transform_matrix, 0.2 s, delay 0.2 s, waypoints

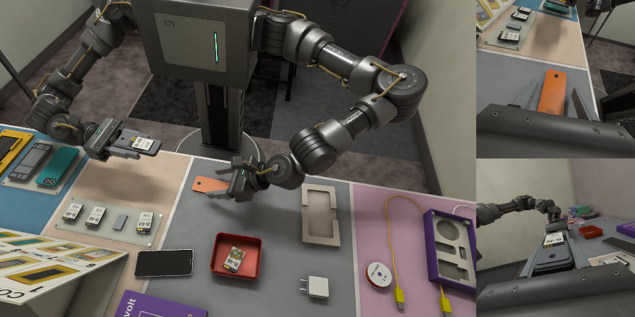R 497 -20 126, 2 100 1, 100 -2 0, 47. L 498 176 32, -1 -83 -56, -100 1 0, 66. Base. Camera 864 323 670, -58 -14 -80, -24 97 1
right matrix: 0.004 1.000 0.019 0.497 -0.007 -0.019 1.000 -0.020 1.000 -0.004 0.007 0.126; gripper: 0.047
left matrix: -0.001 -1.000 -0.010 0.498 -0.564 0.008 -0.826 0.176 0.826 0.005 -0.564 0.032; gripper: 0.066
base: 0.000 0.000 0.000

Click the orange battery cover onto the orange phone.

right matrix: -0.001 1.000 0.026 0.497 0.001 -0.026 1.000 -0.019 1.000 0.001 -0.001 0.126; gripper: 0.039
left matrix: -0.013 -1.000 -0.010 0.498 -0.561 0.016 -0.827 0.170 0.828 -0.005 -0.561 0.018
base: -0.001 0.000 0.001
